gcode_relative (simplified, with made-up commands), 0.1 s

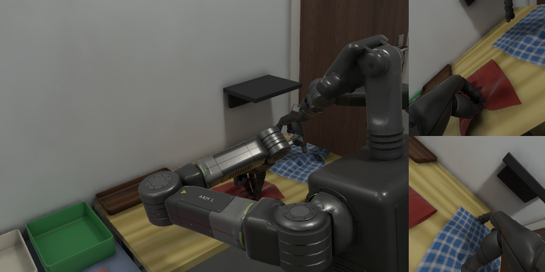R 520 -236 78, 0 0 -100, 100 8 0, 96, tips 15 -13 123, 23 106 124, 6 106 125, -10 40 66, -21 39 60. L 433 4 35, -1 0 -100, -100 5 1, 0, tips 15 -36 125, 24 -48 125, 7 -49 126, -10 -40 66, -22 -39 59. Base. Camera -319 650 672, 76 -50 -41, -58 -81 -8

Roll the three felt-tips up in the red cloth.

T2 G91 G1 X11.1 Y-0.5 Z12.4 A-0.1 B1.6 C0.0 S0.5
T2 M100 (middle) -0.3 1.3 -0.4
